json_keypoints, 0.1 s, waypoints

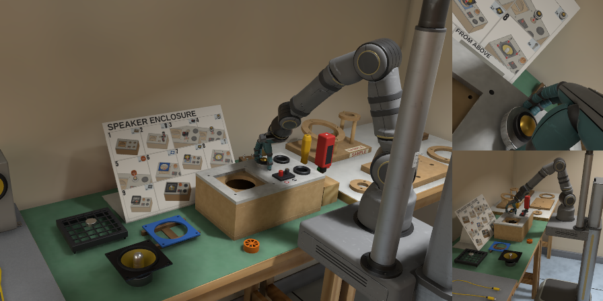R 477 63 138, -1 0 -100, 98 -20 0, 63, tips 12 2 105, 20 77 105, 5 77 106. Base. Camera -555 937 729, 76 -53 -38, -56 -83 5
{"arm": {"points": [477.9, 63.5, 258.4, 436.7, 71.3, 138.6, 517.7, 54.8, 138.2], "thumb": [12.4, 1.7, 104.8], "index": [20.3, 76.9, 105.5], "middle": [4.9, 77.1, 105.8]}, "base": [0.0, 0.0, 0.000]}

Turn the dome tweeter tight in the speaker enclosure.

{"arm": {"points": [478.5, 63.0, 259.5, 436.5, 62.9, 139.6, 519.7, 63.4, 139.4], "thumb": [12.2, 1.9, 104.8], "index": [20.2, 77.3, 105.4], "middle": [4.8, 78.0, 105.7]}, "base": [0.0, -0.7, 0.000]}
